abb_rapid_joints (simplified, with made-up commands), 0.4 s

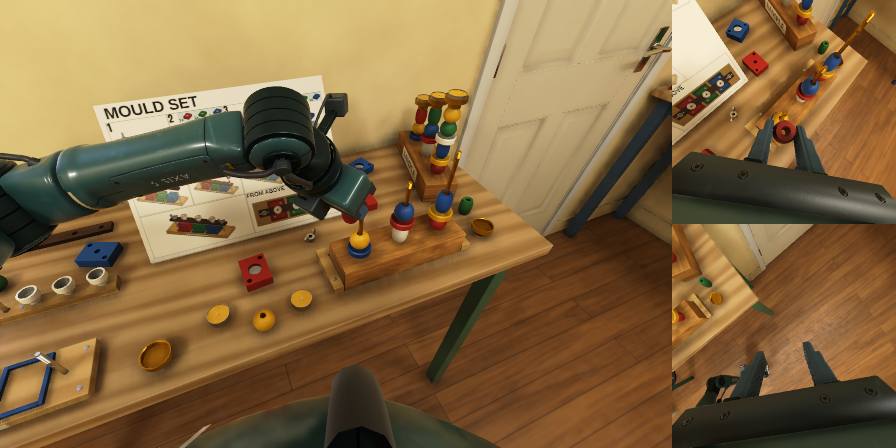R joints 114 83 -87 89 -89 102 6, 423 -521 301, 25 0 -97, 0 -100 0, 51. L joints 78 28 -74 115 -121 80 49, 470 2 187, 46 -33 -83, -58 -82 1, 29. Torso joints 419. Base. Camera 111 4 500, 71 4 -70, 5 -100 0
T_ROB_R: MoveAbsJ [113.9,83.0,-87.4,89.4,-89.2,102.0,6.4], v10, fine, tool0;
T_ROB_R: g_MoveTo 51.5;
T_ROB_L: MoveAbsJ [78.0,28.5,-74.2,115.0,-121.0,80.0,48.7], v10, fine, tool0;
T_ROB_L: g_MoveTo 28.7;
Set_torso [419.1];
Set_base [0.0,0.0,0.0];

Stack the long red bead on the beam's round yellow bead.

T_ROB_L: MoveAbsJ [78.2,26.9,-74.4,112.3,-121.0,79.5,47.7], v30, fine, tool0;
T_ROB_L: g_MoveTo 23.9;
Set_base [0.0,0.1,0.0];
